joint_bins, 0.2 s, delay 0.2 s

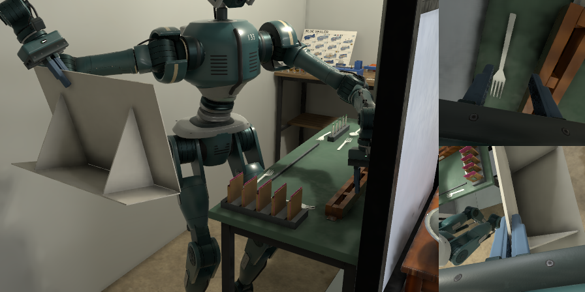R joints 118 107 -76 87 -64 115 -30, 259 -557 392, 37 46 -81, 47 -84 -26, 3. L joints 63 27 -67 67 61 -82 -20, 586 182 58, 12 -4 -99, -82 -56 -8, 51. Torso joints 407. Base. Camera 1429 -716 623, -84 42 -34, 45 89 -1

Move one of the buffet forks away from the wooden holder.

128 128 128 128 128 128 128 0 124 124 127 119 126 135 124 104 128 128 128 128
